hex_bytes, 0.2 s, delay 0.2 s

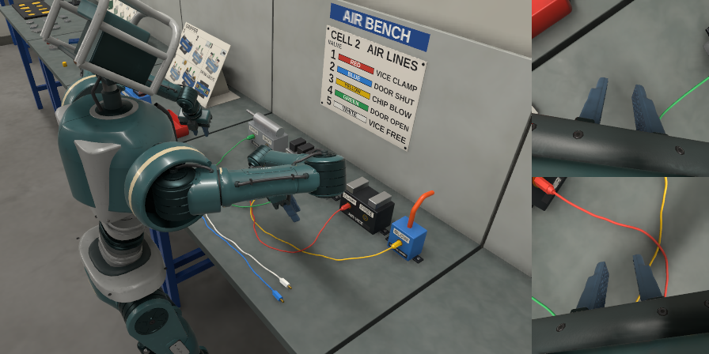R 89 851 1010, 47 88 -4, -9 1 -100, 32. L -243 852 1481, 10 89 44, 98 -1 -21, 32. Base. Camera 943, 0 58 81, 100 0 0

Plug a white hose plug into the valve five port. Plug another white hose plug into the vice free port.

7F5A1483572880698FB4778C6658168CA804653B47800800800
